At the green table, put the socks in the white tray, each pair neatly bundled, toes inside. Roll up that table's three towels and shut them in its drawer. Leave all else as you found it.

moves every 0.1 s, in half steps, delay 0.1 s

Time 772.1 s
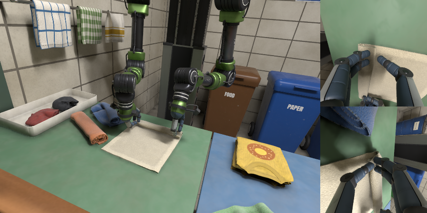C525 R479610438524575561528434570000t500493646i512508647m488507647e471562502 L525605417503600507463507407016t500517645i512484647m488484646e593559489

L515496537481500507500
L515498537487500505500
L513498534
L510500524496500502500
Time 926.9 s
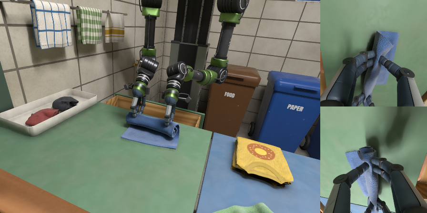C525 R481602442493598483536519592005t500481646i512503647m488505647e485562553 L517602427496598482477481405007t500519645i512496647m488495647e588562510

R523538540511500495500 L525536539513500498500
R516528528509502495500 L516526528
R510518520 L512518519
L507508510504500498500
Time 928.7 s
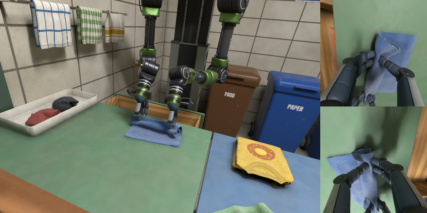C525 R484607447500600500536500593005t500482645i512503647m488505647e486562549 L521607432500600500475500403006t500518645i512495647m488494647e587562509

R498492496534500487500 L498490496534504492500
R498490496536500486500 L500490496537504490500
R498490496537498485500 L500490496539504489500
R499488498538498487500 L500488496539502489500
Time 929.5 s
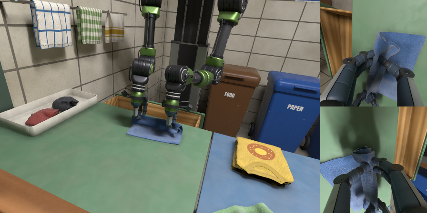C525 R484604446515591539532458585004t500483645i512503648m488505647e485559525 L520604432512591540475542413006t500517644i512495648m488494648e573559491

R499494498539500484500 L500494496541502488500
R498498496542500485500 L500498496543502487500
R498502492544500484500 L499502494545502486500
R497504490544500484500 L498504492545502486500
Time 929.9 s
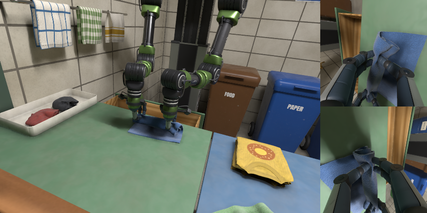C525 R484604446522578559527437573004t500483645i512503648m488505647e483554512 L520604431518578560477563426006t500517644i512495648m488494648e566555480

R496506488542500485500 L497506490543502487500
R495506487536500486500 L496504488537502488500
R494504485529500490500 L498502487528502493500
R493502481519500493500 L496502484520500494500
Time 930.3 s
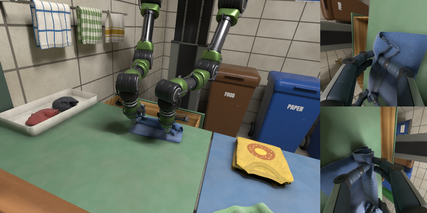C525 R484605444528561574521421557004t500483645i512503648m488505647e481547499 L520605430524561575481579441006t500517644i512494648m488494648e559548469

R493500477512500496500 L496502479512500496500
R493500472505500497500 L494500476508500498500
R491500469504500498500 L493500474
R490500467500500500500 L493500472500500500500
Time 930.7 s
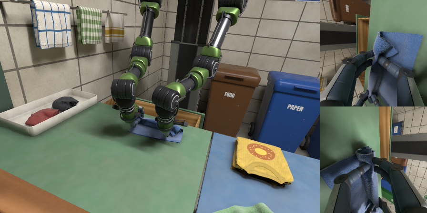C525 R482605440529556577520417553004t500483645i512503648m488505647e479540490 L519605426525556579483583447006t500517644i512494648m488494648e556543462

R490500467 L494500471
R491500469495500503500 L495500473494500501500
R492500468491500505500 L495500473492500502500
R493502470483500506500 L494502476482500505500
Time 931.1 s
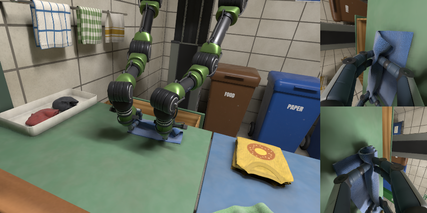C525 R481605434528558576520418554004t500483645i512503648m488505647e478534484 L518605421525558578482582445006t500517644i512494648m488494648e554539458

R493504474475500508500 L495504478475500508500
R494506480471500510500 L498506483471500510500
R497506486470500511500 L499506489471500510500
R499506489473500509500 L499506494473500509500
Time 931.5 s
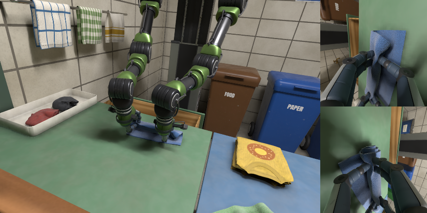C525 R480607429525569567524428565003t500483645i512503648m488504646e479539488 L517606417522569569479572434006t500517644i512495648m488494648e556543462

R499506494478500509500 L501506497477500507500
R499504498483500506500 L502504499482500505500
R500502500487500505500 L503502501487500505500
L501502502490500503500
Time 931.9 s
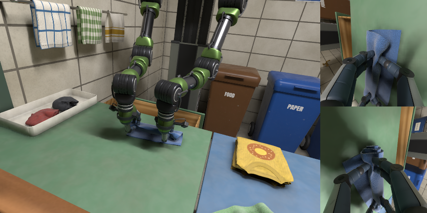C525 R479608428522577559527437572003t500483645i512503648m488504646e480543494 L517607417519577560476564426006t500518645i512495648m488494647e559547467

R501500502495500503500
hold
hold
hold
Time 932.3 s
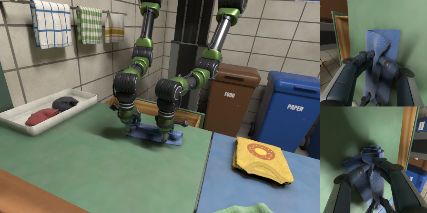C525 R479608428521579558528439574003t500483645i512503648m488504646e480544495 L517608417519579559476562425006t500518645i512495648m488494647e560548469

R500500500496500502500i500489495m500493497 L502500499496502502500
R500502500490502503500t500508497i500495496m500498498 L501502497490504503500t500492498i500505497m500504497
R498506496481502507500t500502499i500506498m500507500 L500506496479508506500t500497500i500495499m500495499
R498510492471502510500t500498500i500514499m500513500 L498510492471510510500t500501500i500488499m500489499
R496508488464502514500i500514500m500513501 L496508488464510514500t500501500i500488499m500489499
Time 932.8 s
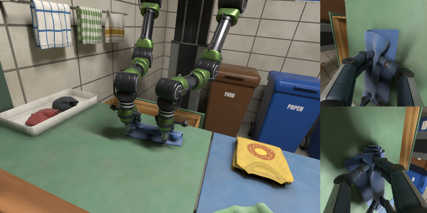C525 R479609427520583553530444577007t500483645i512507647m488508646e481547499 L517609416519583553473556422010t500518645i512491647m488491647e562550472

R494504485461502516500t500497501i500512500m500512501 L494506485461508516500t500502500i500490499m500490500
R493500481459502517500i500509500m500509501 L493500481459504517500i500493499m500493500
R492496480459500517500 L492496480459502517500m500496500
R492490480459500517500 L492490480459500517500t500499500
